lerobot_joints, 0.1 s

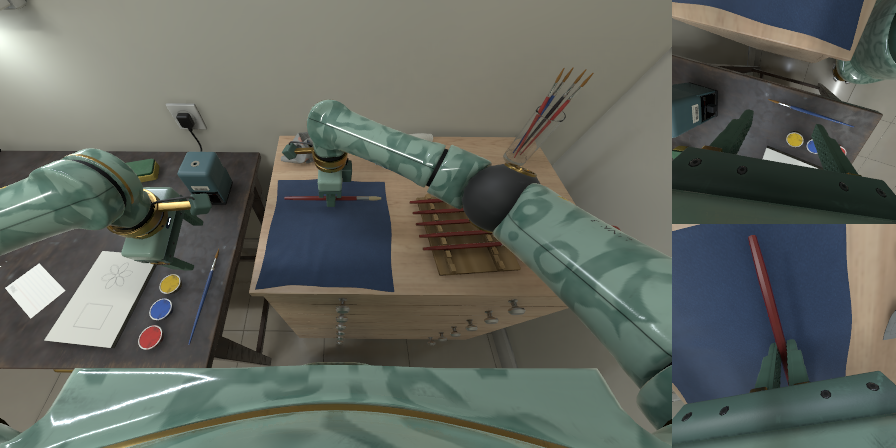R joints 72 2 -74 66 98 -113 7, 518 13 853, -1 0 -100, 100 0 -1, 10. L joints 50 69 -55 138 96 -109 8, 365 280 913, 18 0 -98, -98 0 -18, 79. Torso joints 318. Base. Head 0 58. Camera 143 1 1339, 53 0 -85, 0 -100 0
{"right_j1.pos": 71.8, "right_j2.pos": 2.0, "right_j3.pos": -74.2, "right_j4.pos": 66.0, "right_j5.pos": 98.0, "right_j6.pos": -112.6, "right_j7.pos": 6.9, "right_grip.pos": 9, "left_j1.pos": 49.6, "left_j2.pos": 68.6, "left_j3.pos": -55.3, "left_j4.pos": 137.7, "left_j5.pos": 96.4, "left_j6.pos": -108.7, "left_j7.pos": 7.7, "left_grip.pos": 72, "t1.pos": 317.8, "forward.pos": 0.0, "left.pos": 0.0, "turn_left.pos": 0.0, "pan.pos": 0.0, "tilt.pos": 58.0}

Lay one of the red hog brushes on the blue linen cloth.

{"right_j1.pos": 70.6, "right_j2.pos": 0.5, "right_j3.pos": -74.4, "right_j4.pos": 63.8, "right_j5.pos": 95.3, "right_j6.pos": -110.3, "right_j7.pos": 5.1, "right_grip.pos": 7, "left_j1.pos": 49.5, "left_j2.pos": 68.7, "left_j3.pos": -55.2, "left_j4.pos": 137.6, "left_j5.pos": 96.4, "left_j6.pos": -108.4, "left_j7.pos": 7.5, "left_grip.pos": 72, "t1.pos": 317.8, "forward.pos": 0.0, "left.pos": -0.2, "turn_left.pos": 0.0, "pan.pos": 0.0, "tilt.pos": 58.0}
